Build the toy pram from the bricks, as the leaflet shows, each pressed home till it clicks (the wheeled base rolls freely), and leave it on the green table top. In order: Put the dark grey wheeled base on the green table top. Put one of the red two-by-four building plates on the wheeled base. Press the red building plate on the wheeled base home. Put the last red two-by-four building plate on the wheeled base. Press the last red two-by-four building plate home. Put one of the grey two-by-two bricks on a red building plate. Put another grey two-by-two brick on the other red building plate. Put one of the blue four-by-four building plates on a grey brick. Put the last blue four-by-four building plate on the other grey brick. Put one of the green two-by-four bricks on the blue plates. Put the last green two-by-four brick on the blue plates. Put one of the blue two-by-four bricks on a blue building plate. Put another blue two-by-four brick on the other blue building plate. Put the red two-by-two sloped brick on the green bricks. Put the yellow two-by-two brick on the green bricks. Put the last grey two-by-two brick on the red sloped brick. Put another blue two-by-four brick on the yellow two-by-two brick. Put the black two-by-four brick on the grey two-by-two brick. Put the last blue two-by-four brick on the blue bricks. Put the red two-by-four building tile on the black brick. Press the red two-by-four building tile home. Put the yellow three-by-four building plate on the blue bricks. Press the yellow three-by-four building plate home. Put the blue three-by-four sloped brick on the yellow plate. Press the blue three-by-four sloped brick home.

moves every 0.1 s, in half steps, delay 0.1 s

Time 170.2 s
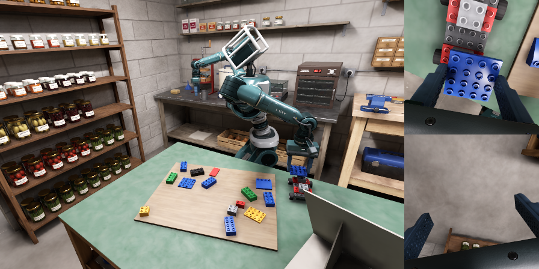C524 R486597661500600500488500401110e554531691 L595630436501600500404501528063e526544454

L514508496
L504504498
hold
hold
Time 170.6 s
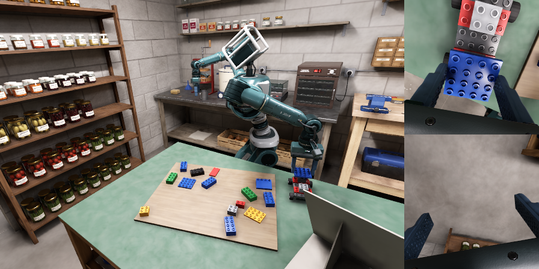C524 R486597661500600500488500401110e554531691 L598631435502600499404502529063e530547451

L498500496
L497502490
L499504489
L499506492502500501500
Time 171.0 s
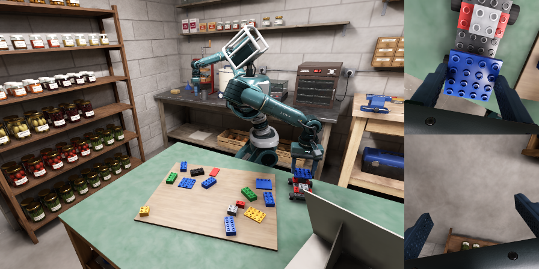C524 R486597661500600500488500401110e554531691 L598632434502600499404502529063e530547451

L498506496
L498506499
L497508500
L497508500
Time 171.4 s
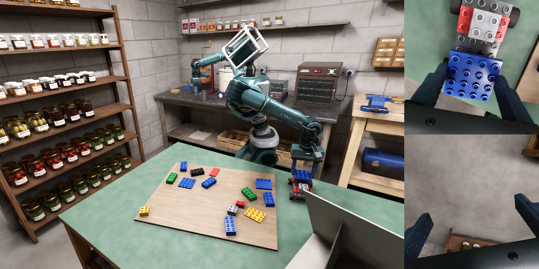C524 R486597661500600500488500401110e554531691 L597633433501600500404501529063e530548450

L497504500
hold
L497502500500500500500
hold
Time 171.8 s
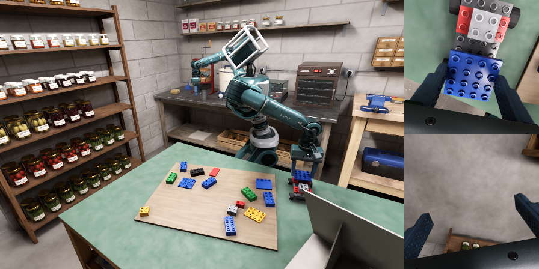C524 R486597661500600500488500401110e554531691 L597633433502600500404502529063e530548450

hold
L500510500
L500516500
L500520500502500501500
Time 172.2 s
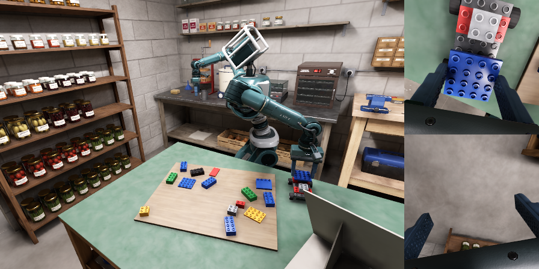C524 R486597661500600500488500401110e554531691 L597634433502600500404502529063e530548450

L499522502
hold
hold
hold
